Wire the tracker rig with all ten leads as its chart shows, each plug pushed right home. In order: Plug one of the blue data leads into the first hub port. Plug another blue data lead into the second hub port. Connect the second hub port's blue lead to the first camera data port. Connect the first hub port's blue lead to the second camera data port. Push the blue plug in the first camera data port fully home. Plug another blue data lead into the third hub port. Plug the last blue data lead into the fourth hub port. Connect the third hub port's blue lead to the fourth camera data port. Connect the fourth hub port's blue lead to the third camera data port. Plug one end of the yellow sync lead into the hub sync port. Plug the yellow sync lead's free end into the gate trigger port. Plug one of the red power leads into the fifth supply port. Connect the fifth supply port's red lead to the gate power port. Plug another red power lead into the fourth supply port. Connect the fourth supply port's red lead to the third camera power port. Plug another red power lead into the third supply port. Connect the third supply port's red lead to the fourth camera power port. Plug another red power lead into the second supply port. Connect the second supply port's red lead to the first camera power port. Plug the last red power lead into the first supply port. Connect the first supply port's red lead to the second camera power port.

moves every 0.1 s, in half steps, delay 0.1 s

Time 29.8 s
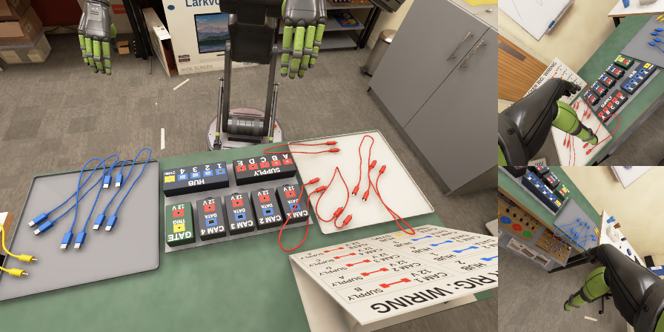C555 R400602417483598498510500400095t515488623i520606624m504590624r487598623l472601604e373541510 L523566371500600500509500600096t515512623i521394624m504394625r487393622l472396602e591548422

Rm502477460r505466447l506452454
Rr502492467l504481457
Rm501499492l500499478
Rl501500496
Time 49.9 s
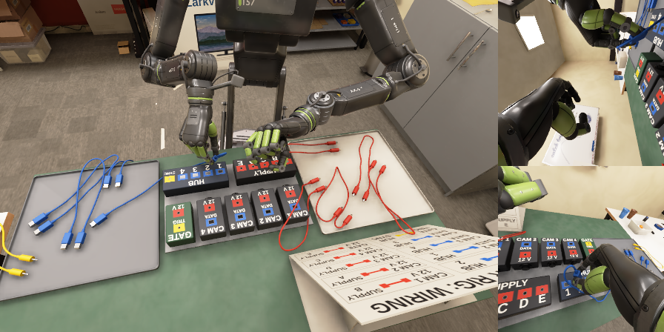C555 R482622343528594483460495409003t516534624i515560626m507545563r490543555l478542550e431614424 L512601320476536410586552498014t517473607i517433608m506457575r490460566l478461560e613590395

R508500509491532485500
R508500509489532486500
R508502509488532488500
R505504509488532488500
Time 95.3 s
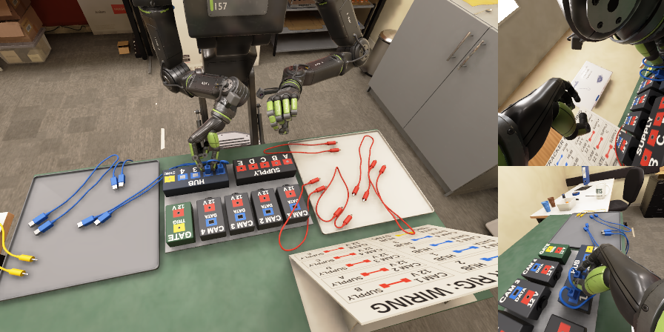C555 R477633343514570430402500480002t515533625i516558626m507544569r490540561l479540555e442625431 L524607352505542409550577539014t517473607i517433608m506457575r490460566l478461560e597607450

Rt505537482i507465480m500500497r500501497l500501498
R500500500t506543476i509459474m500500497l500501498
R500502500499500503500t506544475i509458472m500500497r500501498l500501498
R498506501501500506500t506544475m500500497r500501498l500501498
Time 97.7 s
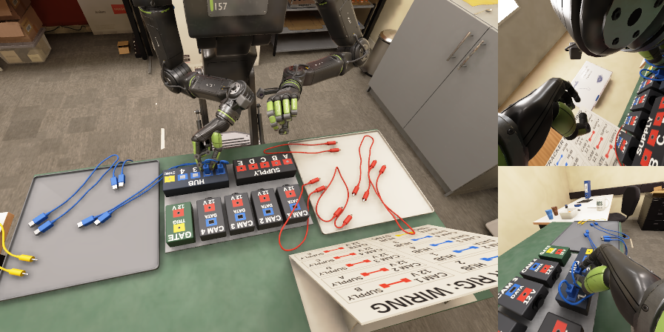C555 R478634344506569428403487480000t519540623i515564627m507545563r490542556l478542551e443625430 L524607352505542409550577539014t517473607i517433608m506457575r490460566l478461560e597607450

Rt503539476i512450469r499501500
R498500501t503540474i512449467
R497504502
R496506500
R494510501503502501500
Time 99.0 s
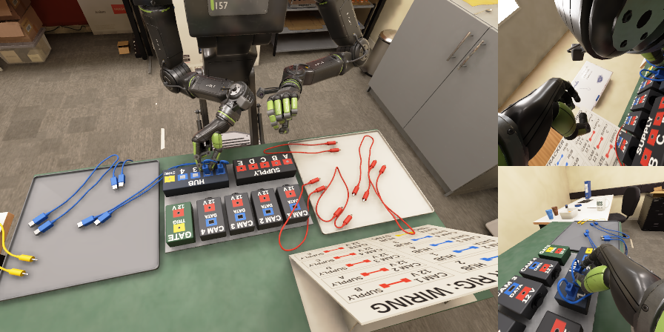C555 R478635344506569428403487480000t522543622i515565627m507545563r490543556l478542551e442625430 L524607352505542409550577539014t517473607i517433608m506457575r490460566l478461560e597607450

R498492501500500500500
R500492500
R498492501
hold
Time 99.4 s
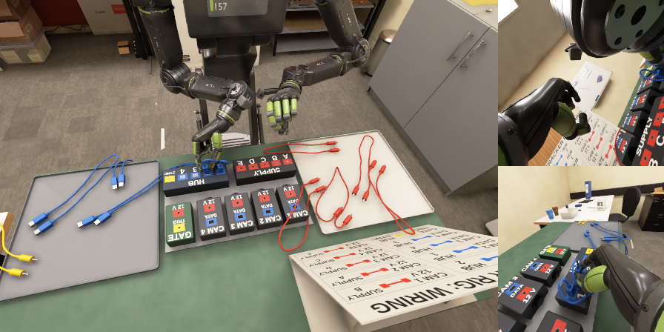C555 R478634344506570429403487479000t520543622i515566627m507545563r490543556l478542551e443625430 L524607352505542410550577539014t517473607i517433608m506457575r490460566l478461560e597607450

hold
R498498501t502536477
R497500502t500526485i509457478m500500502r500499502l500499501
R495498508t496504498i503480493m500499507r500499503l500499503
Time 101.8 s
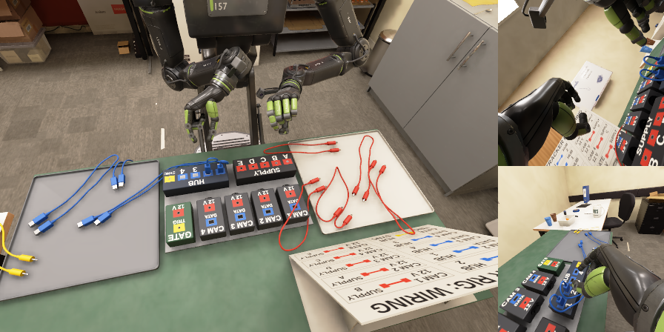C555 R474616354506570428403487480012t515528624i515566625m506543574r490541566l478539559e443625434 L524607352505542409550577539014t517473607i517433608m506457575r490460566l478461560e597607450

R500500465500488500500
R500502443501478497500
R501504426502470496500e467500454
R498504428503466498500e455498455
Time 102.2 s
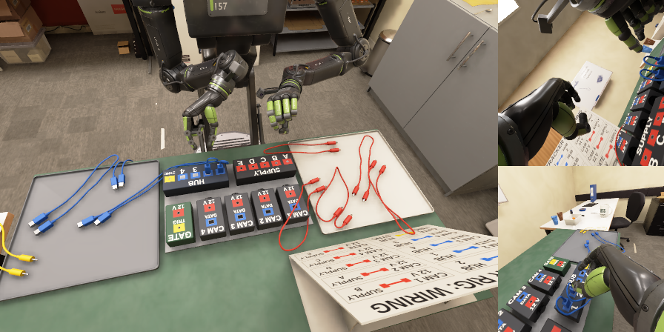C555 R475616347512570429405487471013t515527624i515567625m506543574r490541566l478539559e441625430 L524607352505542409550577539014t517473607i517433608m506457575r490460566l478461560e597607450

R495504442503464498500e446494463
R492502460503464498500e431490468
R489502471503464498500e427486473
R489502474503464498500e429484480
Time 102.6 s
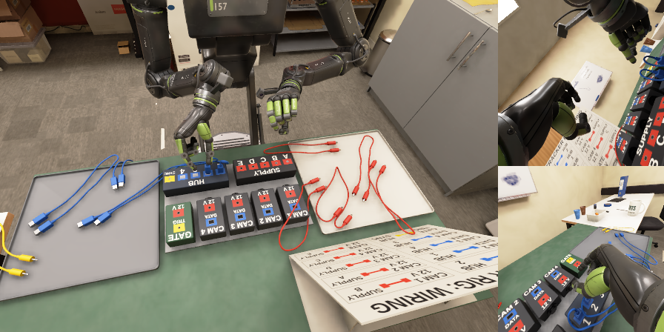C555 R475618333533571438418490444013t515527624i515567625m506543574r490541566l478539559e425623419 L524607352505542409550577539014t517473607i517433608m506457575r490460566l478461560e597607450

R490502476503464498500e433482483
R491502477503464498500e432478481
R490504480503466498500e432474481
R487502487503466498500
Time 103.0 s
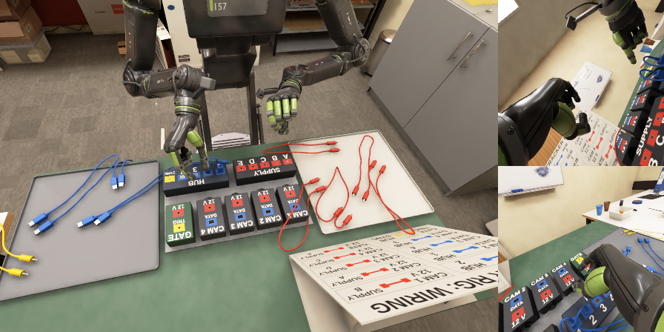C555 R474619329549573452436492424013t515527624i515567625m506543574r490541566l478539559e411618415 L524607352505542409550577539014t517473607i517433608m506457575r490460566l478461560e597607450

R487502494504464500500
R488502500504464500500
R488502503502466499500
R489502505502466499500
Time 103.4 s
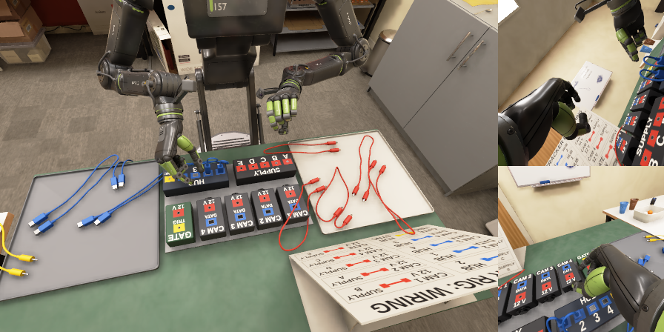C555 R472620328559574466455495411013t515527624i515567626m506543574r490541566l478539559e399612413 L524607352505542409550577539014t517473607i517433608m506457575r490460566l478461560e597607450

R488502503503464501500
R488502503503464501500
R490502506504464500500
R488502515504466500500
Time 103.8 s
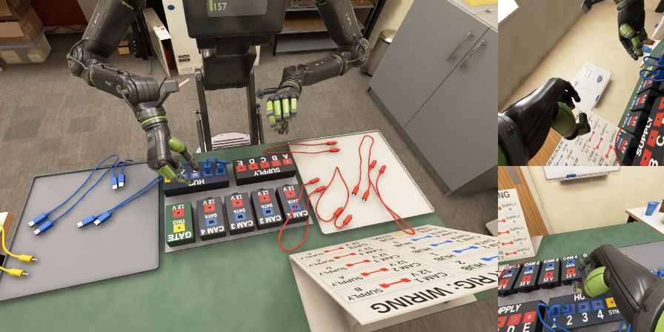C555 R470621329565574484481496402013t515527624i515567625m506543574r490541566l478539559e386601410 L524607352505542409550577539014t517473607i517433608m506457575r490460566l478461560e597607450

R487500520503466501500
R486502530504466502500
R484502536503468501500e458424489
R488500531501476502500
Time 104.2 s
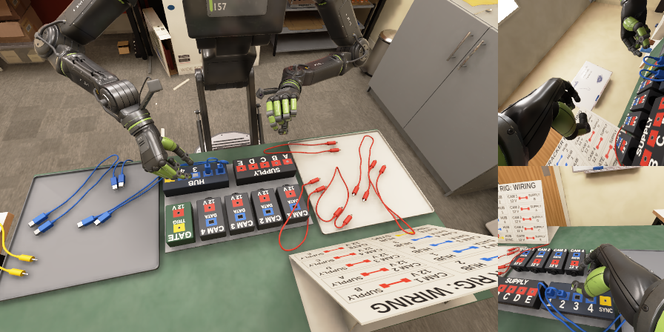C555 R467622334566575504507499400013t515527624i515567625m506543574r490541566l478539559e375586406 L524607352505542409550577539014t517473607i517433608m506457575r490460566l478461560e597607450

R491498520501484502500
R497500511
hold
hold
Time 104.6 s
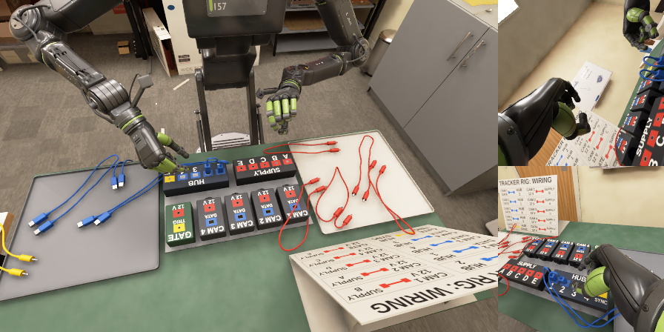C555 R465622339564576513520500402013t515527624i515567625m506543574r490541566l478539559e371577405 L524607352505542409550577539014t517473607i517433608m506457575r490460566l478461560e597607450

hold
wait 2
R505496504
hold
hold
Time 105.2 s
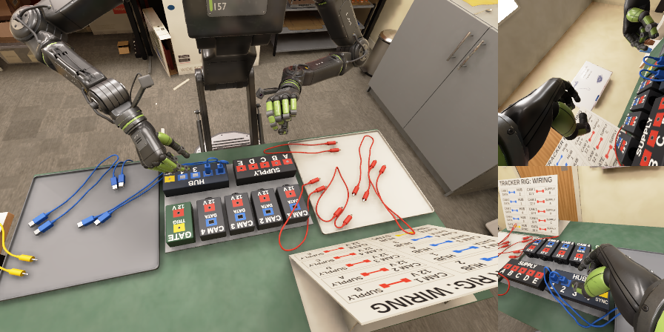C555 R465622339564576513520500402013t515527624i515567625m506543574r490541566l478539559e371578405 L524607352505542409550577539014t517473607i517433608m506457575r490460566l478461560e597607450

hold
R507508503
R515520505
R524532509
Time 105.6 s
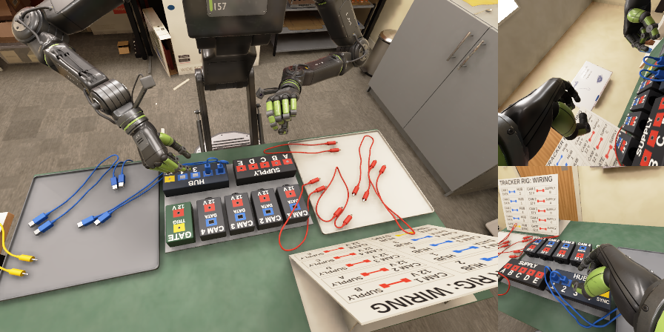C555 R466623339564576513520500402013t515527624i515567625m506543574r490541566l478539559e371579405 L524607352505542409550577539014t517473607i517433608m506457575r490460566l478461560e597607450

R528538511
R529532508
R528522506
R526514508
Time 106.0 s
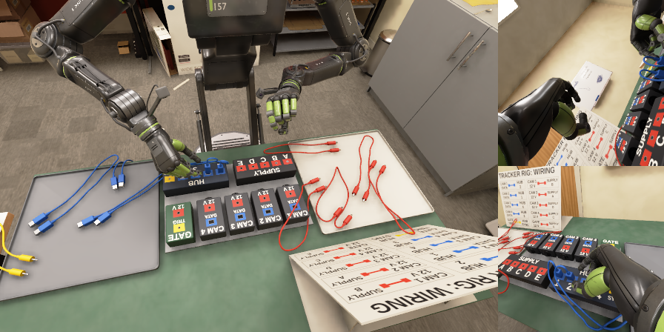C555 R473631341564576513520500402013t515527624i515567626m506543574r490541566l478539559e377589406 L524607352505542409550577539014t517473607i517433608m506457575r490460566l478461560e597607450

R523510507
R519506505
R513504502
R506502501
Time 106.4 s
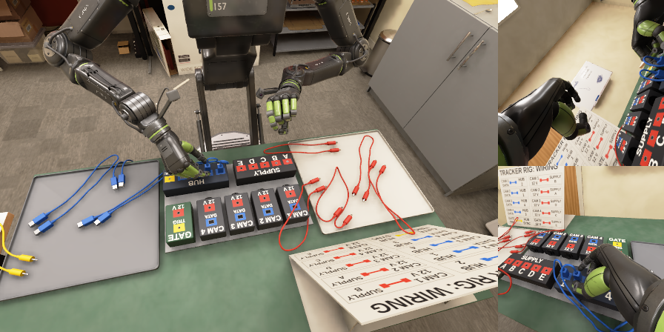C555 R477633342564576513520500402013t515527624i515567626m506543574r490541566l478539559e380593406 L524607352505542409550577539014t517473607i517433608m506457575r490460566l478461560e597607450

hold
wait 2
Rt500505500i500495500
hold
Rt500505500i501494500
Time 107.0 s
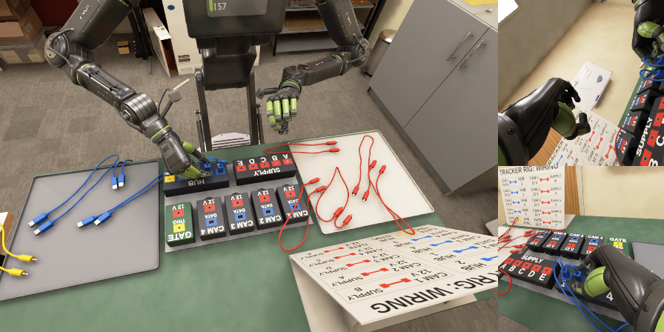C555 R477633342564576513520500402008t515530624i515563626m506543574r490541566l478539559e380593406 L524607352505542409550577539014t517473607i517433608m506457575r490460566l478461560e597607450

Rt500505500i501494500
Rt500504500i501494500
Rt500504500i500494500
Rt500501499i500497499
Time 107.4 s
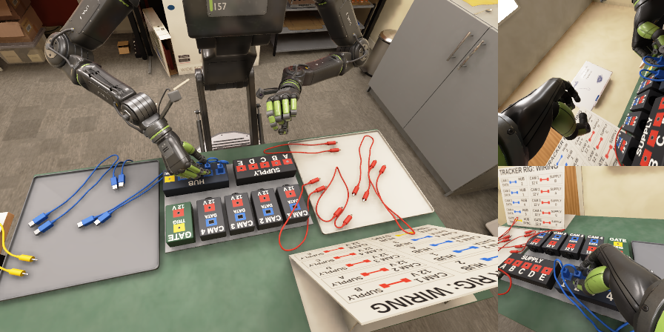C555 R477633342564576513520500402003t515534625i516559626m506543574r490541566l478539559e380593406 L524607352505542409550577539014t517473607i517433608m506457575r490460566l478461560e597607450

Rt501512496i502486495m500500498r500500499l501501499
R501498502500498500500t503523491i505476489m500500497r500500497l501501497
Rt504530486i506470484m500500497
Rm500500497r500500497
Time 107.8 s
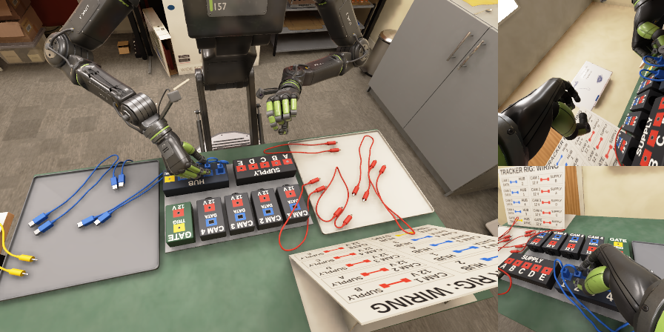C555 R477633342564576513521500402000t515535624i516557626m506543572r490541564l479540558e380593406 L524607352505542409550577539014t517473607i517433608m506457575r490460566l478461560e597607450

Rt503530487i506470485m500500497r500500497l501500498
Rm500500497l501501498
Rm500500497r500500497l500500498
R499498498t504529487i506470484m500500497l500500498
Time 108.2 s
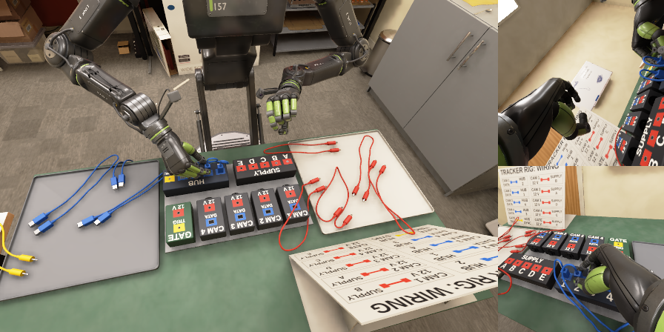C555 R477633342564576513521500402000t515536624i516557626m506544569r490541561l479540555e380593406 L524607352505542409550577539014t517473607i517433608m506457575r490460566l478461560e597607450

Ri506469484m500500497r500501497l500500498
R499498498
Rm500500497r500501498l500501498
hold
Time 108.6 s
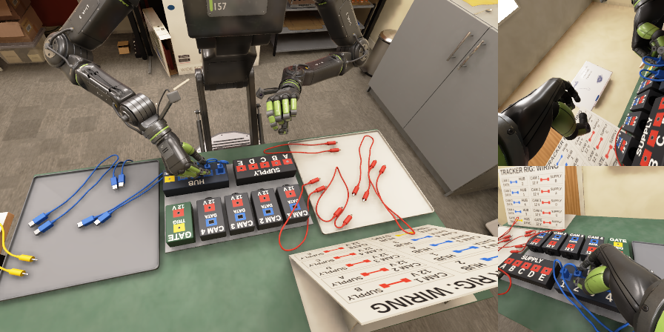C555 R477633342564576514521500402000t515536624i516557626m506544565r490541557l478541552e380593406 L524607352505542409550577539014t517473607i517433608m506457575r490460566l478461560e597607450

hold
Rm500501499r500501499l500501499
hold
R499498498
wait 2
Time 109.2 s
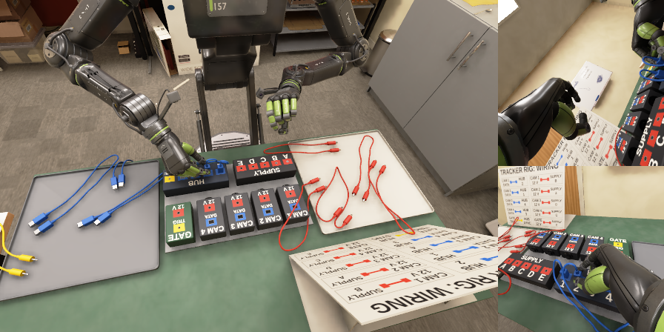C555 R477633341564576514521500402000t516536624i516557626m506545563r490542556l478542551e380592405 L524607352505542409550577539014t517473607i517433608m506457575r490460566l478461560e597607450

hold
R500500500t504536481i508463478r500501499
R501502502497500499500t504537480i508462476
R499506503494500499500i508461476
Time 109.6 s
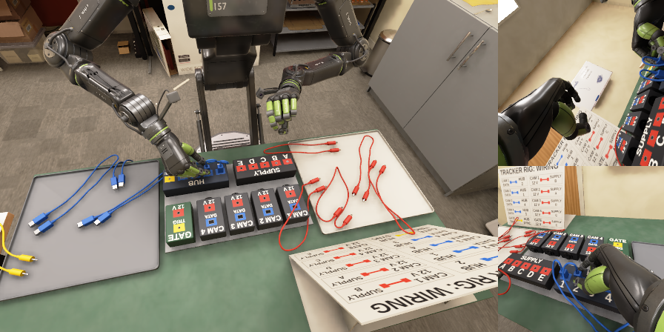C555 R476633341564576513521500402000t516536624i516557626m506545563r490543556l478542551e380592405 L524607352505542409550577539014t517473607i517433608m506457575r490460566l478461560e597607450

R498510504493500500500t504537480
R498512504493500500500
R500516504496500500500
R499520503496502500500
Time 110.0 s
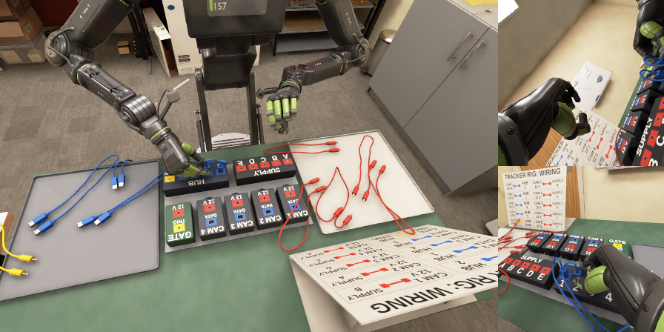C555 R476634342565575510521494402000t517537624i516558626m506545563r490543556l478542551e380593407 L524607352505542409550577539014t517473607i517433608m506457575r490460566l478461560e597607450

R498522504496502500500
R499522506497500502500
R498522504
R499516503
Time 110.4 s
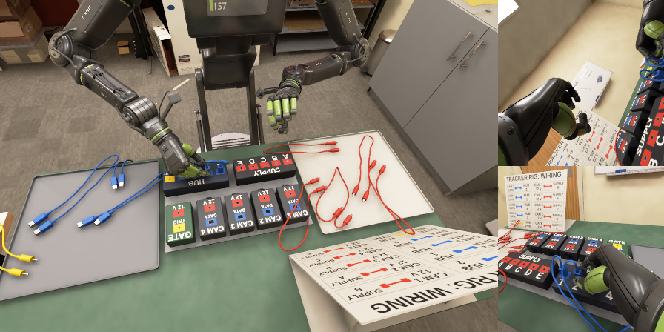C555 R476636342566575506520490403000t518537623i516558626m506545563r490543556l478542551e380595410 L524607352505542409550577539014t517473607i517433608m506457575r490460566l478461560e597607450

R500516504501500502500t501535481i508460475
hold
hold
R501502502501500502500
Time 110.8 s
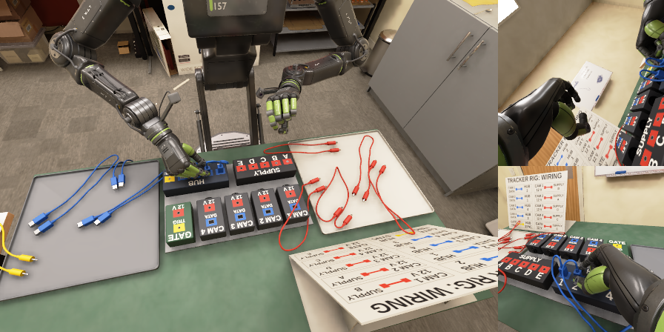C555 R476636342566575506520489403000t518537623i516558626m506545563r490543556l478542551e380595410 L524607352505542409550577539014t517473607i517433608m506457575r490460566l478461560e597607450

R501492502500500500500
R503492501i508459474
hold
hold
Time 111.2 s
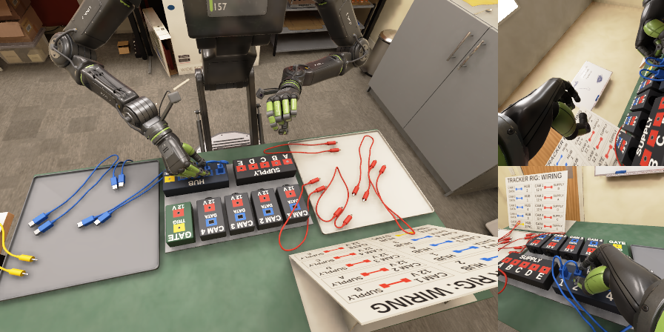C555 R476635342566575506520490403000t516537623i516558626m506545563r490543556l478542551e380595410 L524607352505542410550577539014t517473607i517433608m506457575r490460566l478461560e597607450

hold
hold
R501490502
hold
R502490499
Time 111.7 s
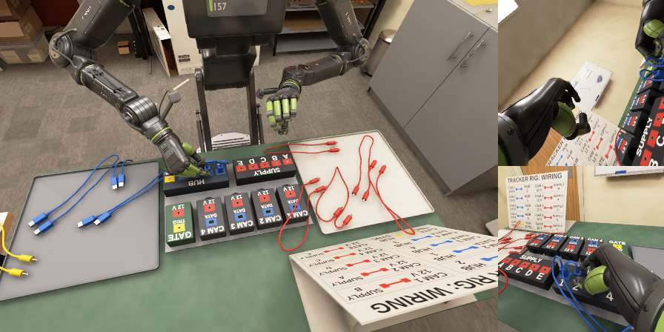C555 R476635342566575506520490403000t515537623i516558626m506545563r490543556l478542551e380595410 L524607352505542409550577539014t517473607i517433608m506457575r490460566l478461560e597607450

hold
hold
R500492500t503537480i509458472
R500496500t504538479i510457471
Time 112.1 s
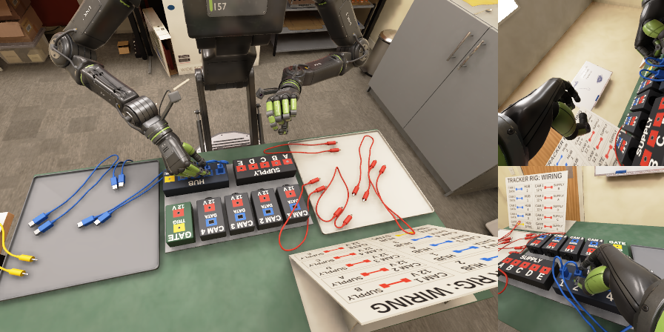C555 R477635342566575506520490403000t515537623i516558626m506545563r490543556l478542551e380595410 L524607352505542409550577539014t517473607i517433608m506457575r490460566l478461560e597607450

R501500502t504538478i510456470
R499502503
R498506501501500502500
R498510501
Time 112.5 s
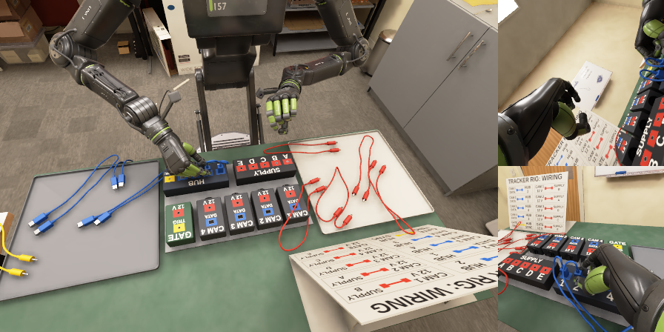C555 R477635342567574506520489403000t516538623i516558626m506545563r490543556l478542551e380595410 L524607352505542409550577539014t517473607i517433608m506457575r490460566l478461560e597607450

R498514501
R497518502502500503500
R497518502
R498518501t502536479i510455469
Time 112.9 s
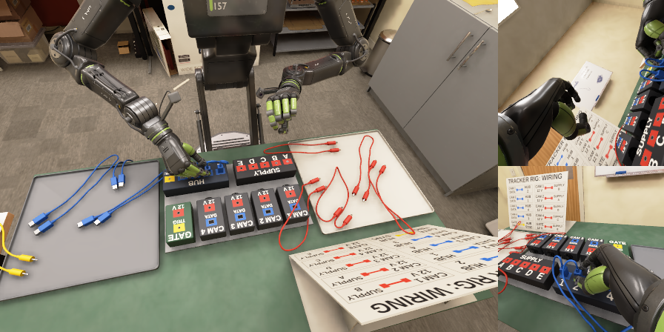C555 R477636342566575506521489403000t517538623i516559626m506545563r490543556l478542551e380595410 L524607352505542409550577539014t517473607i517433608m506457575r490460566l478461560e597607450

hold
hold
R501502502501500502500
R503488501500500500500
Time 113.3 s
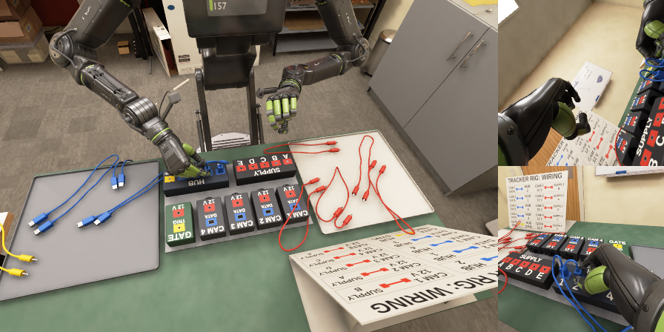C555 R476636342566575506521489403000t517538623i516559626m506545563r490543556l478542551e380595410 L524607352505542409550577539014t517473607i517433608m506457575r490460566l478461560e597607450

R503488501
R502488499
hold
hold
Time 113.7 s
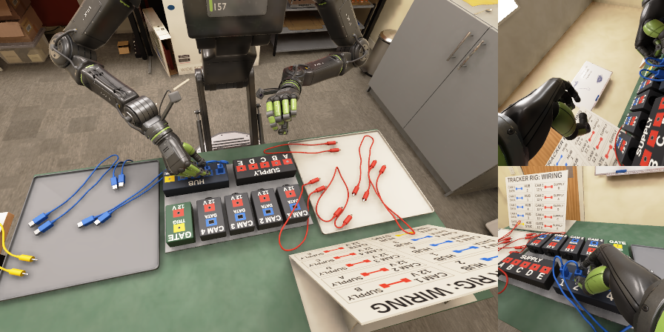C555 R477635342566575506520490403000t515538623i516559626m506545563r490543556l478542551e380595410 L524607352505542410550577539014t517473607i517433608m506457575r490460566l478461560e597607450

R502494499t502528487i507463480
R502496499t500510497i502486496
R496494498t500499500i500501500
R489492497t500498500i499504500
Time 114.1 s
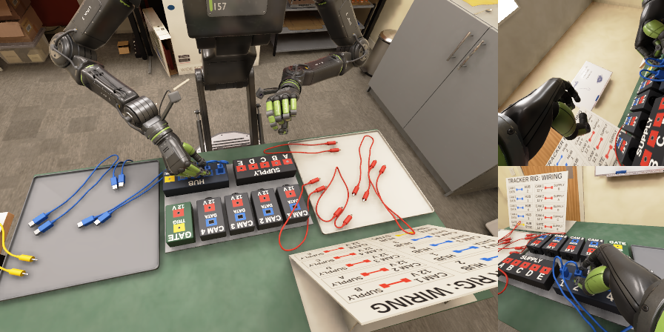C555 R477635342566575506520490403000t515536624i516559626m506545563r490543556l478542551e380595410 L524607352505542409550577539014t517473607i517433608m506457575r490460566l478461560e597607450

R481486495t500497499i499506499
R472480494t500493499i499508499m500498503r500498504l501498504
R470468493t501492500i500505500m500498505l500499503
R472456494t501495501i500502500m500499507r500498507l501498506
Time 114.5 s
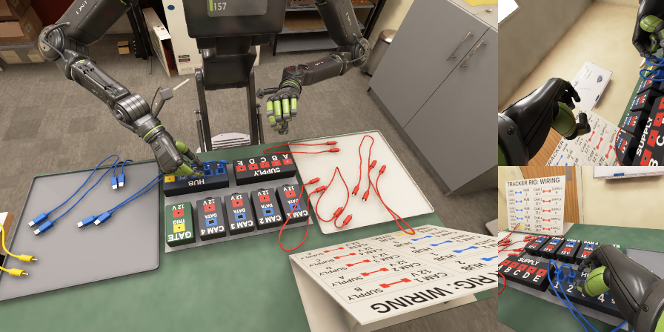C555 R472631340566575506520489403009t514531623i515566625m506544565r490542558l478541553e377590409 L524607352505542409550577539014t517473607i517433608m506457575r490460566l478461560e597607450

R478442495r500500504
R481436495m500500503r500500502l500500503
R486448497i500499500m500500502r500500502l500500502
R493466500m500500502l500500502
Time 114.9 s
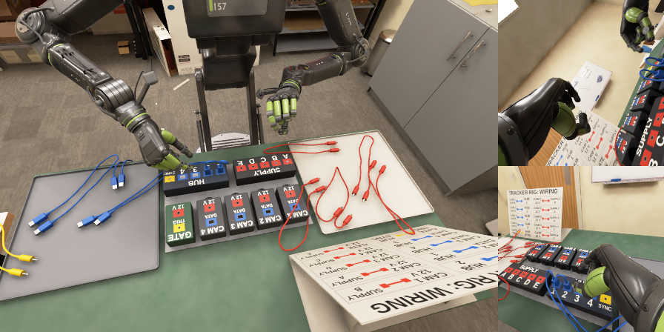C555 R467619339566575506520489403013t515527624i515567625m507543570r490541563l478540557e371580407 L524607352505542409550577539014t517473607i517433608m506457575r490460566l478461560e597607450

R497482499m500500502r500500502
Rm500500502r500500502
R501500502m500500502
Rm500501502r500499501
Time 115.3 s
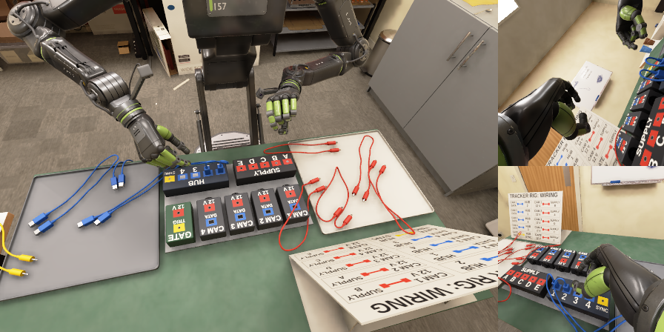C555 R466616338566575506521489403012t515527624i515566625m507543573r490541565l478539559e370576407 L524607352505542409550577539014t517473607i517433608m506457575r490460566l478461560e597607450

hold
hold
R501500502
R501502502
hold
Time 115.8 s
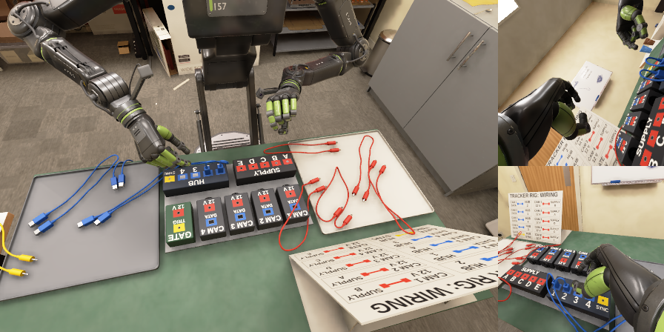C555 R466617339566575506521489403013t515527624i515566625m507544574r490540566l478539559e370576407 L524607352505542409550577539014t517473607i517433608m506457575r490460566l478461560e597607450

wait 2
Li500499502
Lt501505508i499493510
Lt501518516i497479517
Lt499531516i498471514
Lt498532508i500471505
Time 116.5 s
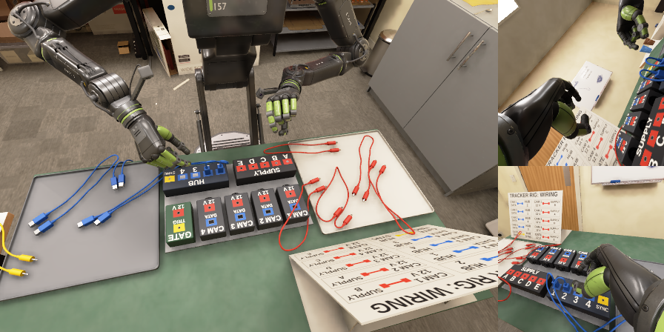C555 R466617339566575506521489403013t515527624i515566625m507544574r490540566l478539559e370577407 L524607352505542409550577539024t518479615i516424619m506457575r490460566l478461560e597607450

hold
Lt498510499
hold
hold
L504500491506498501500t500491501i499509501
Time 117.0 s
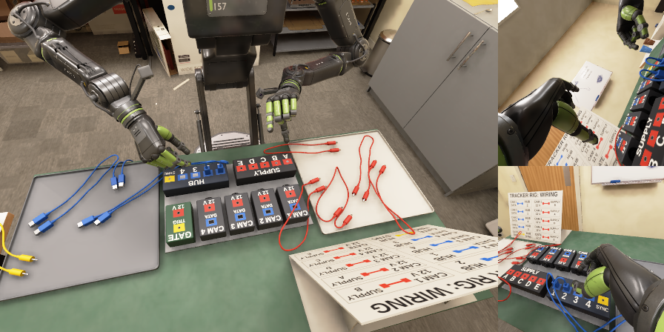C555 R466617339566575506521489403013t515527624i515566625m507544574r490540566l478539559e370577407 L524607352505542409550577539071t515512623i516395624m506457575r490460566l478461560e597607450

L508502479512494504500
L510502463520488506500t500492501i500508501
L512504455528486506500t500494500i500506500
L512506455530486507500t500495500i500507500
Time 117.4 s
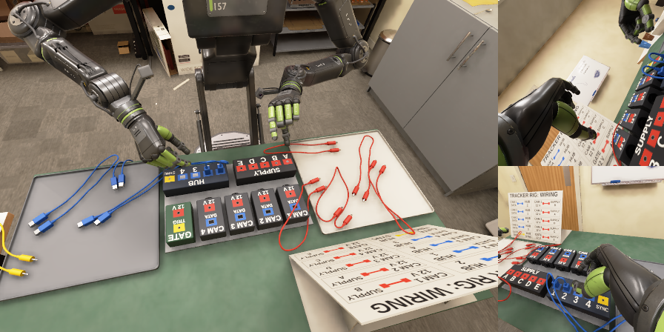C555 R466617339566575506521489403013t515527624i515566625m507544574r490540566l478539559e370577407 L526608346509553415545574550057t515503624i515404625m506457575r490460566l478461560e595607442

L512508462533484508500t500495500
L509506469533484508500t500495500i500506500e488492439
L508506474534486509500t500494500i500507500
L509506476534488509500t500495500i500506500
